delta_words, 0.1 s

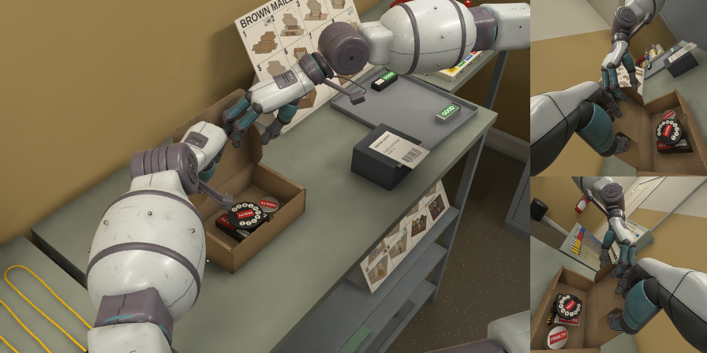R -31 767 955, -42 91 2, -81 -37 -45, 47, tips 22 23 153, 30 91 154, 5 91 154. L -115 767 856, -9 91 41, -31 37 -88, 47, tips 22 -25 154, 30 -92 154, 6 -92 154. Base. Camera 952, 0 68 74, 100 0 0

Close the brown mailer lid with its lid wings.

R right 1 up 4 away 1 tipaway 0 close 3t502504500i500499500m500501501 L left 1 up 5 near 1 tipaway 0 close 2t501498500i500500500m500500500 B500500500
